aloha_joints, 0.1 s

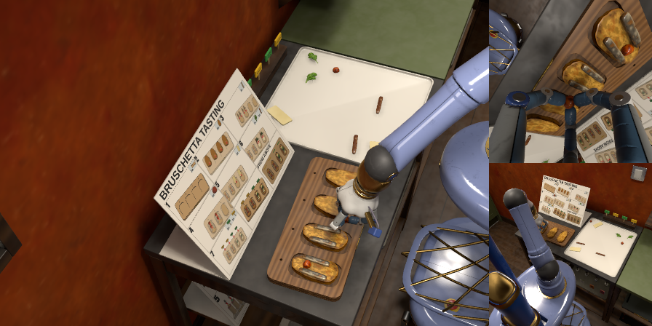R joints -68 29 -19 111 -4 30 44, 391 342 82, 27 1 -96, 94 20 27, 14, tips 0 -17 132, 12 7 132, -12 7 132. Torso joints 505. Base. Camera 186 1116 1309, 31 -54 -78, -90 -43 -7
[-1.185, 0.511, -0.340, 1.944, -0.076, 0.531, 0.760, 0.10, 0.000, -0.017, 0.132, 0.012, 0.007, 0.132, -0.012, 0.007, 0.132, 0.505, 0.000, 0.000, 0.000]

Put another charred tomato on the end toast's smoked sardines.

[-1.270, 0.646, -0.358, 1.736, -0.050, 0.602, 0.919, 0.00, 0.000, -0.012, 0.130, 0.007, 0.002, 0.128, -0.007, 0.002, 0.128, 0.505, 0.000, 0.000, 0.000]
